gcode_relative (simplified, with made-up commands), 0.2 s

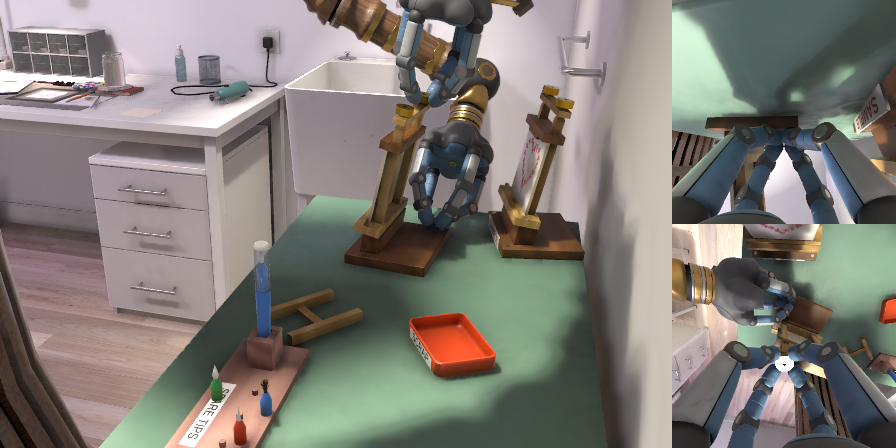R 594 296 1067, -17 6 -98, -64 -76 6, 23, tips 0 -20 179, 21 0 180, 0 22 179, -20 0 179. L 625 308 853, -24 -71 -67, 82 22 -52, 4, tips 0 8 175, 10 -4 176, -1 -16 179, -15 -1 178. Camera 555 -733 1283, -8 92 -39, 100 9 1

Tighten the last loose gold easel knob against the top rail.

T1 G91 G1 X0.3 Y-0.1 Z-0.4 A-1.6 B0.3 C-7.0 S4.3
T1 M100 (thumb) 0.0 8.0 -3.9
T1 M100 (index) -11.2 -0.1 -6.3
T1 M100 (middle) 0.2 -10.7 -5.7
T1 M100 (ring) 10.2 -0.2 -5.6
T2 G91 G1 X0.0 Y0.0 Z0.0 A0.0 B0.0 C0.0 S9.2
